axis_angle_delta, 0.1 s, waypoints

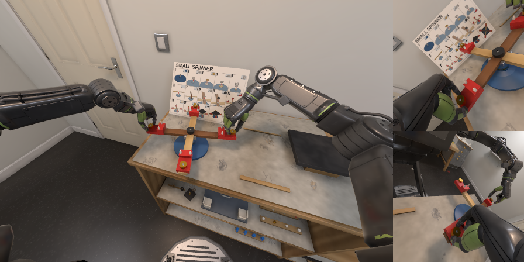R 508 -126 134, -1 0 -100, -44 90 0, 10, tips 15 29 125, 15 65 125, 6 44 74, -10 40 66, -22 39 59. L 528 231 132, 0 0 -100, -92 40 0, 19, tips 16 -24 125, 15 -69 126, 7 -45 64, -10 -42 57, -22 -41 52. Base. Head 3 44. Camera 106 5 510, 72 4 -69, 5 -100 0

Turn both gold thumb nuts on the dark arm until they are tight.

right position: 0.1 -0.1 0.0; rotation: 0.00 0.00 -1.00 11.4; gripper: 0.0; thumb: 0.0 0.3 -0.1; index: 0.0 -0.4 0.0; middle: 0.0 0.0 0.0; ring: 0.0 0.0 0.0; little: 0.1 0.0 0.0
left position: 0.0 -0.1 0.0; rotation: 0.00 0.00 1.00 21.2; gripper: 2.0; thumb: 0.0 0.2 0.0; index: 0.0 -0.2 0.0; middle: 0.0 0.2 0.8; ring: 0.0 0.1 0.5; little: 0.1 0.1 0.3
base: 0.0 0.0 0.0
head: 0.8 0.0
